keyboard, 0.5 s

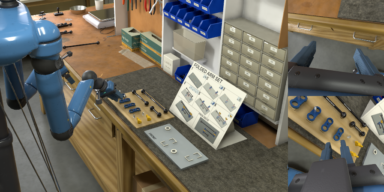R -135 1077 1929, 59 71 39, 81 -53 -27, 24. L -443 1091 2211, 27 81 52, 52 33 -78, 94. Base. Camera 1192, 0 48 87, 100 0 0

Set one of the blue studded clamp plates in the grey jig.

R> d10 f6 w77 i17 e25 j13 L> f1 w1
